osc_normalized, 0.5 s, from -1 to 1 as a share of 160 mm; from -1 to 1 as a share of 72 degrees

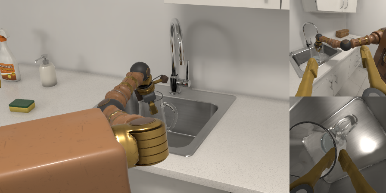R 663 -440 211, 28 -26 -92, -95 4 -30, 3. L 439 103 512, -5 -99 -10, -97 3 25, 100. Camera -903 0 1034, 88 -23 -43, -29 -95 -8

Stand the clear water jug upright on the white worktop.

[-0.002, 0.010, 0.318, 0.001, 0.020, -0.014, 1.00, 0.000, 0.000, 0.000, 0.000, 0.000, 0.000, -1.00]
